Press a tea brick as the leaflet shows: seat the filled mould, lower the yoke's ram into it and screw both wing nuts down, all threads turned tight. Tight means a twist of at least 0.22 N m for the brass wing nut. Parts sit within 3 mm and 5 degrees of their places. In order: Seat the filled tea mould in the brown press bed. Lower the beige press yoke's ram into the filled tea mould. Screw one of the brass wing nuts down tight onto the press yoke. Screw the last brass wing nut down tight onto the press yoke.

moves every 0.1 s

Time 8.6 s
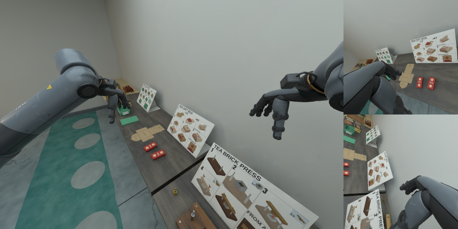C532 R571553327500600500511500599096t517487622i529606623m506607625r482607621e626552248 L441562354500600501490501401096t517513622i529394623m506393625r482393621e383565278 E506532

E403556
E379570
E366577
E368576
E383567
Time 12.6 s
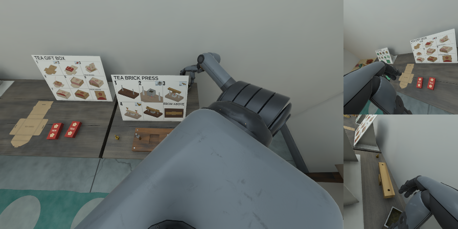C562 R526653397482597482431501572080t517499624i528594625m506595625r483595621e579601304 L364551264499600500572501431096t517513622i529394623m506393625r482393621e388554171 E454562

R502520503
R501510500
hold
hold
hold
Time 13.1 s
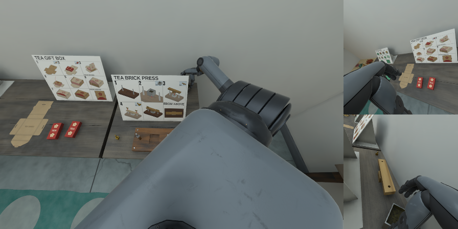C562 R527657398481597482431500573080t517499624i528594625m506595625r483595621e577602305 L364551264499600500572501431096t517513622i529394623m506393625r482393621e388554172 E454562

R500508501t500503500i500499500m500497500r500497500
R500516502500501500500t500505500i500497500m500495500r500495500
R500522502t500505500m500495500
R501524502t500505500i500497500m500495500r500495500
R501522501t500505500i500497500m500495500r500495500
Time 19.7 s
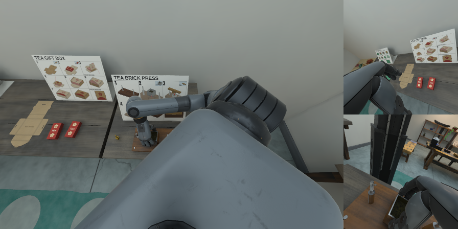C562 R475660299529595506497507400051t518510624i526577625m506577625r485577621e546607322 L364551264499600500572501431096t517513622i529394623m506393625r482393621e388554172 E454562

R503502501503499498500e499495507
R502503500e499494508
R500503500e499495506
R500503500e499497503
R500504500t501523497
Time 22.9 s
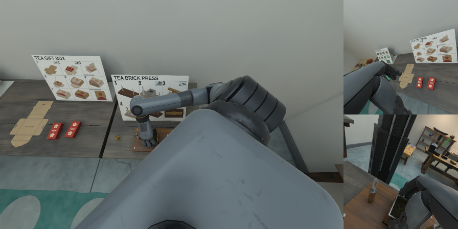C562 R476661298520598499499499400051t517510624i526577625m506577625r485577621e548601327 L364551264499600500572501431096t517513622i529394623m506393625r482393621e388554172 E454562

R501499499498500505500
hold
R500499500
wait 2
R500501500500501500500
R500503500500502500500
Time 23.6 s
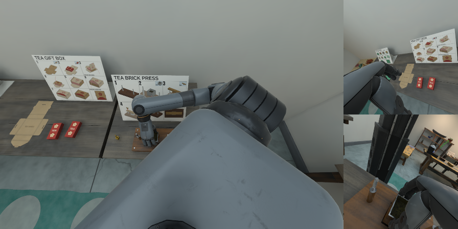C562 R476661298518598498499498400051t517510624i526577625m506577625r485577621e551601327 L364551264499600500572501431096t517513622i529394623m506393625r482393621e388554171 E454562

R500504500
R500504500
R500504500
R500503500
R500503500
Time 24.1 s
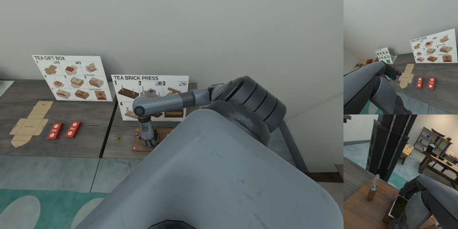C562 R476663298518598498497498400051t517510624i526577625m506577625r485577621e551602326 L364551264499600500572501431096t517513622i529394623m506393625r482393621e388554171 E454562

R500503500
R500502500
hold
R501500500
hold
Rt500518498i500490498m500495498
Rt500506500i500497500m500498500r500499500
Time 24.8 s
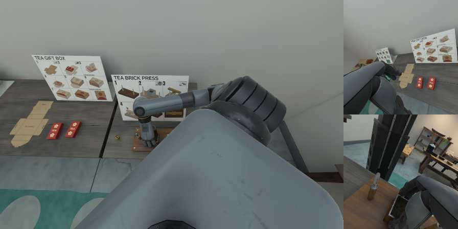C562 R476664298518598498497498400051t517510624i526577625m506577625r485577621e550602326 L364551264499600500572501431096t517513622i529394623m506393625r482393621e388554172 E454562

Rt500499500i500501500m500501500r500501500
R500499500t500499500i500501500m500501500r500501500
Rt500498500i500502500m500502500r500502500
Rt500498500i500502500m500502500r500503500
R500498500t500495500i501507500m500507500r499507500
R500492500t500494500i501510500m500510500r499510500
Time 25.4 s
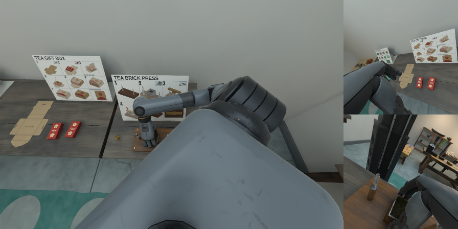C562 R476663298518598498497498400062t517505624i527583625m506583625r484583621e550602326 L364551264499600500572501431096t517513622i529394623m506393625r482393621e388554172 E454562

R500484500500501500500t500497500
R501476502500505501500t500501500
R501470505500510502500t500502500i500501500
R500468510500513503500
R500469514501515504500
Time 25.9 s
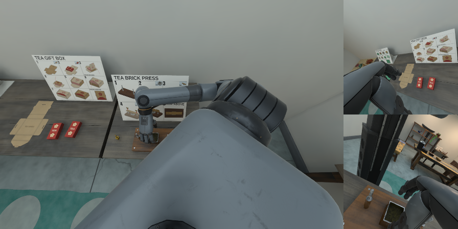C562 R476649301513599496481498402069t517504624i527589625m506589625r484589621e557598328 L364551264499600500572501431096t517513622i529394623m506393625r482393621e388554172 E454562

R499473518501515504500
R499477521501513503500
R498484519501509502500
R498490515500506501500
R499495508
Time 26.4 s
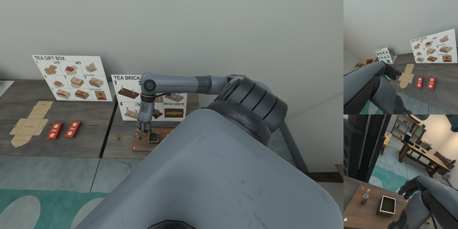C562 R475639311508600495463498407069t517504624i527589625m506589625r484589621e564592329 L364551264499600500572501431096t517513622i529394623m506393625r482393621e388554171 E454562

R500499502500501500500
hold
hold
hold
Re501485511
Re500468522
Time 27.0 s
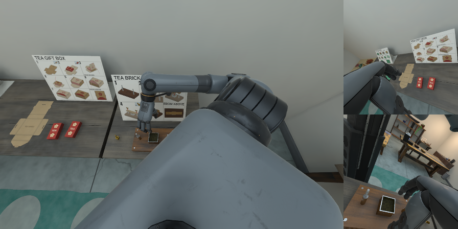C562 R475639311508600495463499407069t517504624i527589625m506589625r484589621e564589331 L364551264499600500572501431096t517513622i529394623m506393625r482393621e388554172 E454562

R501500500e498461525
Re496462522
Re493463519
R500500499e491466516
Re490469513
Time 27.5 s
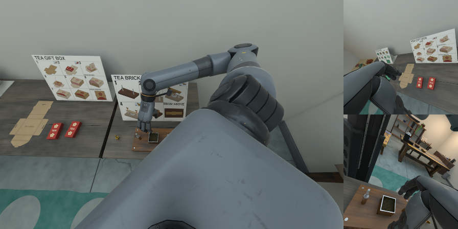C562 R475639311508600496463499407069t517504624i527589625m506589625r484589621e562569342 L364551264499600500572501431096t517513622i529394623m506393625r482393621e388554172 E454562

Re490471511
R501500500e488471510
Re489474508
Re489477506
Re488477506
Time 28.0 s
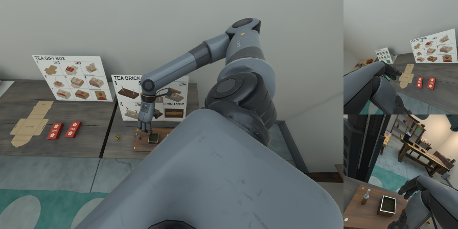C562 R475640311507600496463499407069t517504624i527589625m506589625r484589621e556555347 L364552264499600500572501431096t517513622i529394623m506393625r482393621e388555171 E454562

R501500500500500499500e486478506
Re486480504
Re487479503
Re485479503
Re484480502
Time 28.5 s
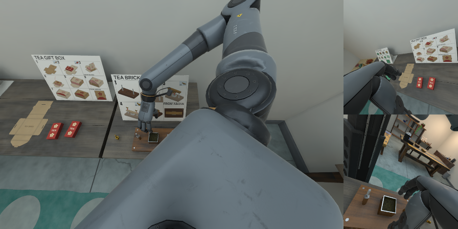C562 R475639311508600496463499407069t517504624i527589625m506589625r484589621e549542350 L364551264499600500572501431096t517513622i529394623m506393625r482393621e388554172 E454562

Re483477502
Re483479501
R501500500e482479499
Re488487499
hold
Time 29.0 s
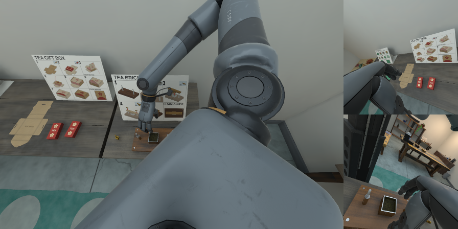C562 R475639311508600496463499407069t517504624i527589625m506589625r484589621e540531350 L364551264499600500572501431096t517513622i529394623m506393625r482393621e388554172 E454562

hold
hold
hold
R499494506500503500500t500496500i500504500m500504500r500504500
R498488514500507500500
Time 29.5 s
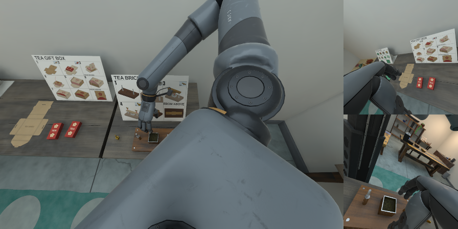C562 R475638312508600495461499408070t517504624i527590625m506590625r484590621e541531350 L364551264499600500572501431096t517513622i529394623m506393625r482393621e388554171 E454562

R497481524500512500500
R497475532501516500500
R496470537501520500500
R496469539501522499500
R495469539501523499500
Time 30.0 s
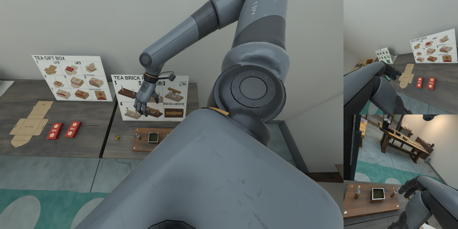C562 R473623329506600494434500425076t517501624i528593625m506593625r483593621e555526344 L364551264499600500572501431096t517513622i529394623m506393625r482393621e388554171 E454562

R495469540502523499500
R495470541503523499500e517492489
R495471542503523498500
R495474543503522498500
R495477544503522497500
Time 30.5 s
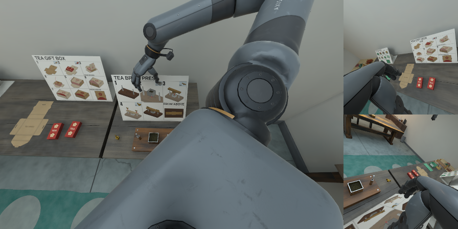C562 R470607352506600496408504461076t517501624i528593625m506593625r483593621e564523339 L364551264499600500572501431096t517513622i529394623m506393625r482393621e388554172 E454562

R495482546503521496500
R495488548504520496500
R495498544504517496500
R495508540504515496500e482497508
R495520537503514496500e476498510
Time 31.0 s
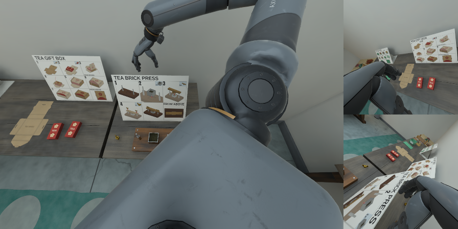C562 R468603377513599498401513497076t517501624i528593625m506593625r483593621e559522341 L364551264499600500572501431096t517513622i529394623m506393625r482393621e388554171 E454562

R496529536503513495500
R496538533503512493500
R496542530504510493500
R496545527504508493500
R497547524503505493500e462519511
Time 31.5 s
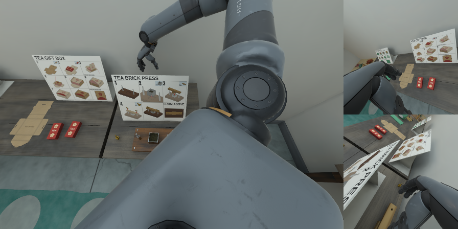C562 R466623395524597499405524519076t517501624i528593625m506593625r483593621e541526348 L364551264499600500572501431096t517513622i529394623m506393625r482393621e388554171 E454562

R497548521503502494500e461522509
R496548519503499494500
R497548516502496494500
R498545512502494495500
R499534506502495496500
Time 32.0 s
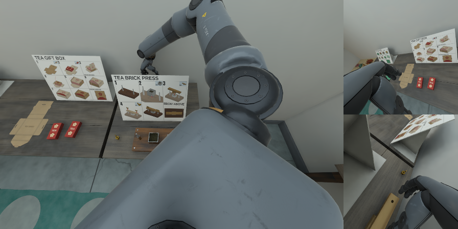C562 R465648405535593503408534518076t517501624i528593625m506593625r483593621e523543352 L364551264499600500572501431096t517513622i529394623m506393625r482393621e388554171 E454562

R500523501501497498500
R501511499501498500500
hold
hold
R500500500
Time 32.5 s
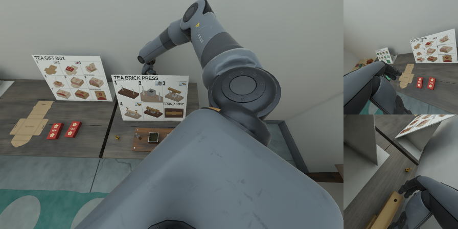C562 R465654406537593505408536516076t517501624i528593625m506593625r483593621e521548352 L364551264499600500572501431096t517513622i529394623m506393625r482393621e388554172 E454562

R499501500
R496505499
R492509499
R491513499
R491517499e485514496
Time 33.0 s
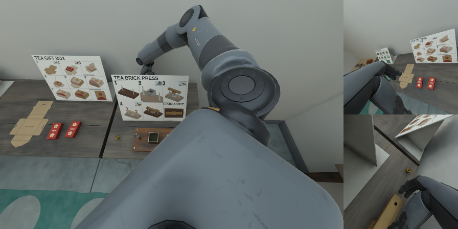C562 R462657406537593505408536516076t517501624i528593625m506593625r483593621e518552351 L364551264499600500572501431096t517513622i529394623m506393625r482393621e388554172 E454562

R495518500
R500516500
R505509499
R509503498
R513500499
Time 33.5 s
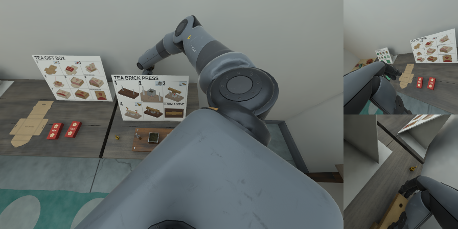C562 R463664405537593505408536516076t517501624i528593625m506593625r483593621e516556350 L364551264499600500572501431096t517513622i529394623m506393625r482393621e388554171 E454562

R515499498500499500500
R521499496500498500500
R527500495500498500500
R531500495500498500500
R532499496500498500500e522488502
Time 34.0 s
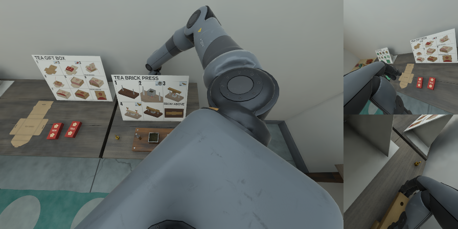C562 R475664403537593507407536513077t517501624i528593625m506594625r483593621e526551352 L364551264499600500572501431096t517513622i529394623m506393625r482393621e388554171 E454562

R532499496500498500500e521488501
R532500496e521492500
R532500497499499499500e520493499
R532500497
R532500497500499500500
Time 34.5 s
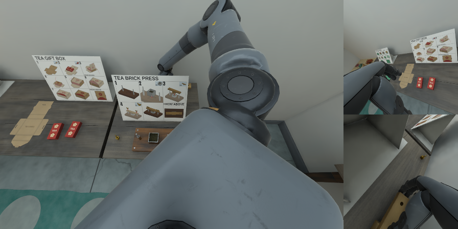C562 R493664402537593507407536510077t517501624i528593625m506594625r483593621e538546352 L364552264499600500572501431096t517513622i529394623m506393625r482393621e388554171 E454562

R532500497
R532499497
R532499498m500499500
R532500498m500499499
R531500498500499500500m500498499
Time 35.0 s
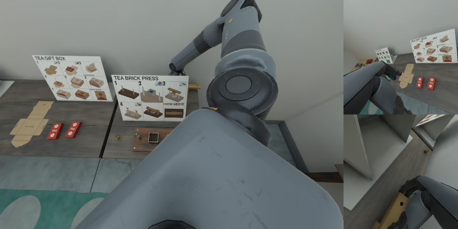C562 R511664400537593508407536510077t517500624i528593625m506594625r483593621e550543350 L364552264499600500572501431096t517513622i529394623m506393625r482393621e388554171 E454562

R530500498
R527500498
R522500499
R515499499
hold
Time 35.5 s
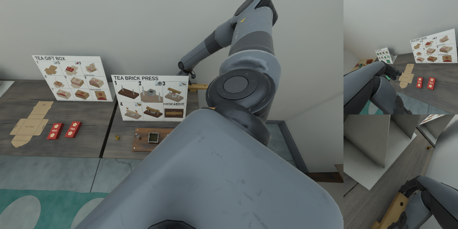C562 R523664399536593508407536509076t517500624i528593625m506593624r483593621e558542347 L364551264499600500572501431096t517513622i529394623m506393625r482393621e388554171 E454562

R502500500
Rm500500501
hold
hold
R498499500t500503500i500498500m500496500r500497500
R496496500t500504500i500497500m500495500r500496500
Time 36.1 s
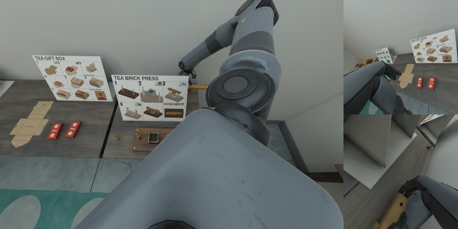C562 R524664399537593508407536509076t517500624i528593625m506593625r483593621e558542347 L364551264499600500572501431096t517513622i529394623m506393625r482393621e388554171 E454562

R497489500t500504500i500497500e499492500
R500482500499501500500t500504500i500497500r500497500
R500473500498507501500t500499500i500501500
R501466500497514502500t500505500i500499500m500498500
R502464497496518503500t500501500m500499500
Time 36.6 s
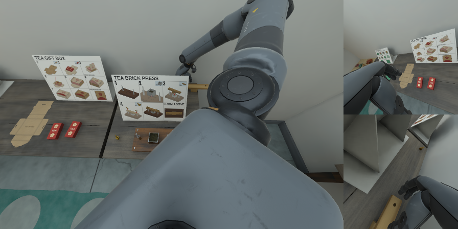C562 R523652399536593502408535518068t517505624i528590625m506588625r484588621e562535344 L364551264499600500572501431096t517513622i529394623m506393625r482393621e388554171 E454562

R504464495496521504500t500503500i500499500
R507464493496523506500t500508500i500496500m500498499
R509465491495525507500t500499500i500498500m500501500
R514469488495525508500m500501500
R518474486496525508500
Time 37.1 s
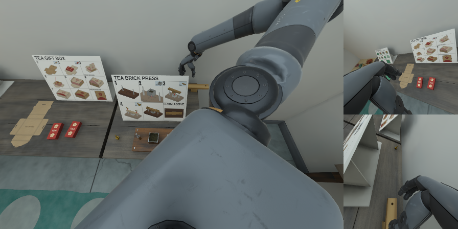C562 R528633394520596481421527554063t517508624i527587625m506587625r484588621e578528331 L364551264499600500572501431096t517513622i529394623m506393625r482393621e388554171 E454562

R523481485497525509500
R528489485497525510500e528499464
R530502489498525511500e521501470
R528515495499524511500e511501483
R524525502500524511500e501500498
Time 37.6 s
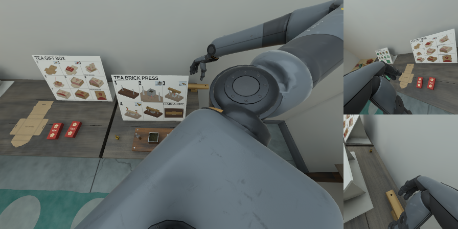C562 R541630387490596475450517585065t517506624i527587625m506588625r484588621e591527315 L364551265499600500572501431096t517513622i529394623m506393625r482393621e388554172 E454562

R517530509501524512500e492498512
R510533514502523512500
R505533518504523511500
R501533521505522511500
R499535520505520510500e470518538
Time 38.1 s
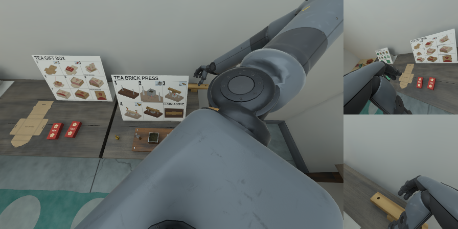C562 R545647396460591491489505599065t517506624i527587625m506588625r484588621e582530328 L364551264499600500572501431096t517513622i529394623m506393625r482393621e388554172 E454562

R497530514504514507500e476519528
R498523506502508503500
R498511502
hold
hold
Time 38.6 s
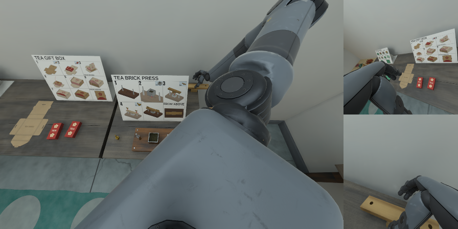C562 R544657400453588501503500600065t517506624i527587625m506588625r484588621e574536337 L364551264499600500572501431096t517513622i529394623m506393625r482393621e388554171 E454562

hold
R500505502t500502500i500499500m500497500r500498500
R500511503t500504500i500496500m500495500r500496500
R500516502m500495500r500496500
R500519501501500501500t500504500i500496500m500495500r500495500e492517508
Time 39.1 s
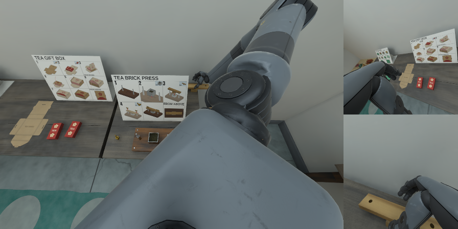C562 R544661401453588501503501600059t517509624i527584625m506583625r484585621e572540339 L364551264499600500572501431096t517513622i529394623m506393625r482393621e388554171 E454562

R501517500t500504500i500496500m500495500r500495500e496517505
R501513499t500504500i500496500m500495500r500495500e495511504
R500506500t500504500i500496500m500495500r500495500e497507503
Rt500504500i500495500m500495500r500495500
Rt500504500i500495500m500495500r500495500
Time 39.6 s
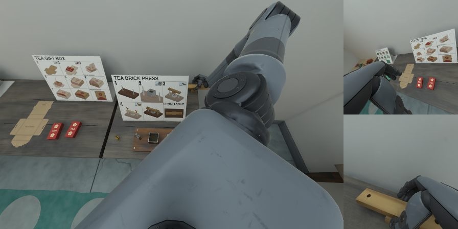C562 R544667401453588502503500600048t517514624i526579625m506577625r485578621e570545341 L364551264499600500572501431096t517513622i529394623m506393625r482393621e388554171 E454562

Rt500504500i499494500m500495500r500494500
Rt500504500i499494500m500495500r500494500
Rt499500500i499494500m500495500r500500499
Ri499494500m500500499
Ri499493500m500501500
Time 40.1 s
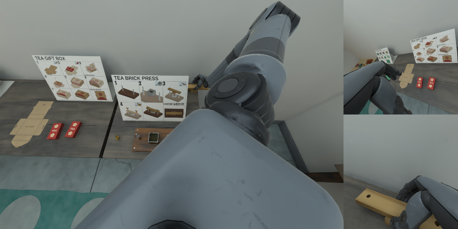C562 R544667401453588502503500600039t517515624i526570625m506571625r485574621e570545341 L364551264499600500572501431096t517513622i529394623m506393625r482393621e388554171 E454562

Rt500502500i500498500m500499500
Rt501513498i500494498m500496499r500499500
Rt502524495i499489496m500492498r500498500
Rt503532492i499484495m500491498r500497500
Rt503530492m500491497r500497500
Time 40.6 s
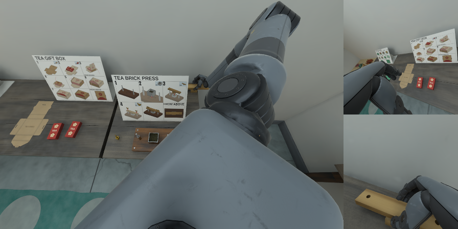C562 R544667401453588502503500600035t516517623i525568625m506570624r485573620e570545341 L364551264499600500572501431096t517513622i529394623m506393625r482393621e388554171 E454562

Rt503530492i499482495m500490497r500497500
R500497500r500497500
R500491500500499500500r500497499
R500483501500495500500
R501475500500490500500
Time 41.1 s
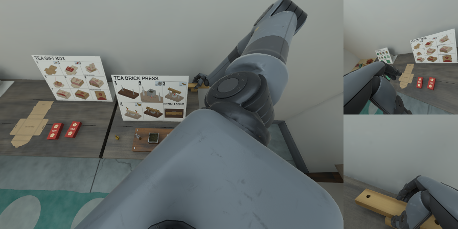C562 R544663401453588500500500600035t516518623i525569625m506570625r485572620e572542339 L364551264499600500572501431096t517513622i529394623m506393625r482393621e388554171 E454562

R504466496500485500500
R507461492500482501500
R509460486500479501500
R510462478500477501500
R511464471499476501500
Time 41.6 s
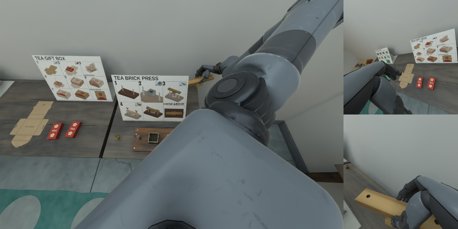C562 R548643395456589485465499594035t516518623i525569625m506570625r485572620e581531329 L364551264499600500572501431096t517513622i529394623m506393625r482393621e388554171 E454562

R511466466499475501500
R510469463499476501500
R507475464499478501500
R502479465499479501500
R499480464499480501500
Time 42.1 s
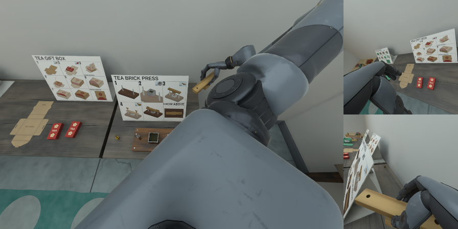C562 R552628375467589467429500571035t516518623i525569625m506570625r485572620e586521319 L364551264499600500572501431096t517513622i529394623m506393625r482393621e388554171 E454562

R496479461499478501500
R492477457499476501500
R487477454499475501500
R482478453500474501500
R478480454500473501500
